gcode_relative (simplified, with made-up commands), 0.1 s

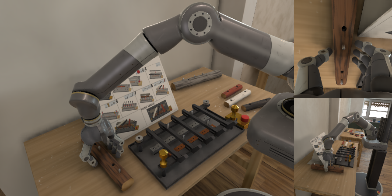R 540 479 35, -1 -4 -100, -5 -100 4, 64, tips 0 -45 176, 30 43 178, 0 43 178, -30 43 178. Base. Camera -3 698 644, 64 -54 -54, -67 -74 -6

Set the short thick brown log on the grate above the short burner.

G91 G1 X0.0 Y0.0 Z0.0 A0.0 B0.0 C0.0 S65.5
